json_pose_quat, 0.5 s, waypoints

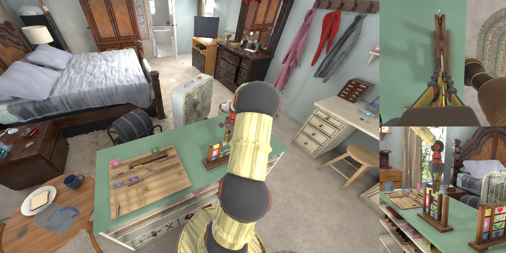R 376 -465 219, 0 -1 -100, -97 26 0, 3. Base. Camera 40 134 954, 56 -45 -69, -63 -78 0
{"arm": {"position": [0.376, -0.465, 0.219], "rotation": [0.003, 0.609, -0.793, 0.001], "gripper": 0.003}, "base": [0.000, 0.000, 0.000]}

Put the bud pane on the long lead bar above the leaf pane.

{"arm": {"position": [0.376, -0.465, 0.174], "rotation": [0.001, 0.609, -0.793, 0.001], "gripper": 0.000}}
